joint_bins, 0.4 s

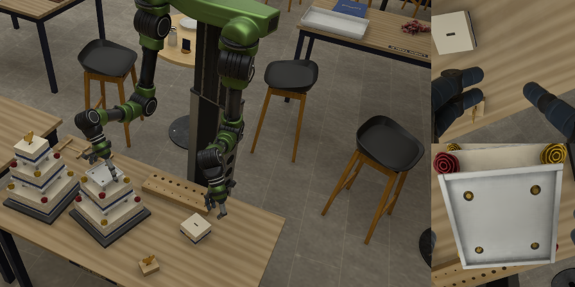R joints -7 7 107 40 -103 112, 495 -102 1026, 1 0 -100, -3 -100 0, 126, tips 0 -75 145, 12 74 147, -12 74 147. L joints 22 -15 131 -29 -88 -137, 350 389 1031, 0 0 -100, 31 95 0, 38, tips 0 28 145, 12 -27 146, -12 -27 147. Torso joints 768. Base. Camera 1208 977 2293, -61 -44 -66, -64 77 7

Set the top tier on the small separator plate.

109 121 143 117 132 148 251 128 132 129 128 126 128 128 126 128 128 128 128 128 128 128 77 128 128 128 128 128 128 128 128 128 128 128 128 128
